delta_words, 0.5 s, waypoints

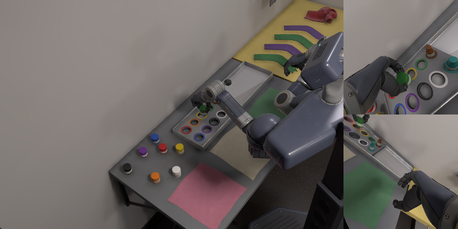R 469 1227 1377, 0 100 0, -79 0 62, 46, tips 15 16 124, 24 77 125, 7 77 125, -10 40 66, -22 39 59. L 17 1299 1269, 1 100 -1, 60 -1 -80, 31, tips 15 -22 124, 24 -69 125, 6 -69 125, -10 -43 56, -22 -42 51. Base. Camera 2207, -8 72 69, 99 11 0

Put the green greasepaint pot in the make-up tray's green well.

R right 0 tipaway 0 open 1t500499500i500500500r500500500l500500499 L right 25 down 6 away 67 cw 1 close 15t501486497i499508498m500506498r500500500l501501500 B500500500
